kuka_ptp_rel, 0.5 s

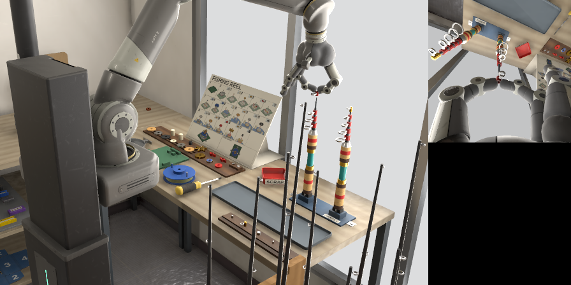R joints 4 28 -28 80 -134 -76 63, 678 -219 395, 26 5 -97, -21 98 -1, 3, tips 0 -16 158, 30 98 175, 0 10 160, -30 98 176. Torso joints 795. Base. Camera -612 -1038 856, 66 64 -39, 70 -71 1

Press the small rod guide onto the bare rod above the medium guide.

PTP_REL {A1 0.18, A2 0.06, A3 0.32, A4 0.34, A5 -0.13, A6 0.52, A7 -2.52}
GRIP(0.0)
